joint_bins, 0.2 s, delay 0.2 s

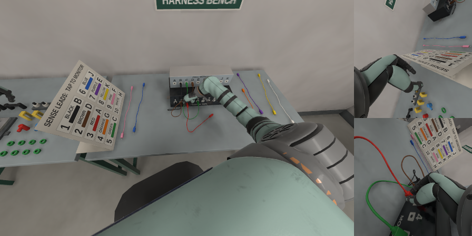R joints 17 42 -10 90 93 -82 -37, 464 -308 57, 15 -7 -99, 41 91 0, 0, tips 12 31 105, 13 50 105, 6 38 52. L joints 66 88 -51 105 112 -69 7, 499 326 353, 17 18 -97, -72 70 0, 15, tips 13 -20 104, 13 -59 105, 5 -36 62. Torso joints 359. Base. Head -26 55. Camera 72 -32 627, 49 -25 -83, -44 -90 1

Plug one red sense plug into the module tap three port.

129 128 128 126 129 128 127 0 128 128 128 128 128 128 128 128 128 128 128 128 128 128 128 128 48 128 128 128 128 128 128 128 128 128 128 128 128 128 128 128
